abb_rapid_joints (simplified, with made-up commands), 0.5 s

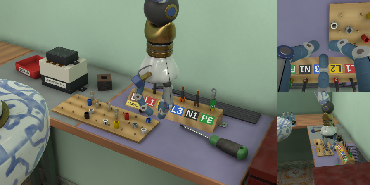R joints 13 42 -3 112 4 26 -84, 469 -114 780, 0 0 -100, 42 91 0, 19, tips 0 -17 147, 15 9 147, -15 8 147. Torso joints 520. Base. Camera -151 -544 1243, 69 54 -48, 62 -78 1
MoveAbsJ [13.3,41.8,-2.6,112.4,3.7,25.9,-84.1], v10, fine, tool0;
g_MoveTo 18.8;
Set_thumb [0.0,-17.2,146.7];
Set_index [15.3,8.8,146.8];
Set_middle [-15.1,8.5,146.7];
Set_torso [520.2];
Set_base [0.0,0.0,0.0];

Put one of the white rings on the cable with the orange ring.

MoveAbsJ [11.5,42.8,-3.1,119.0,6.1,18.4,-79.3], v100, fine, tool0;
g_MoveTo 19.0;
Set_thumb [0.0,-17.6,146.7];
Set_index [14.5,8.3,146.7];
Set_middle [-14.8,8.2,146.8];
Set_base [0.0,0.1,0.0];
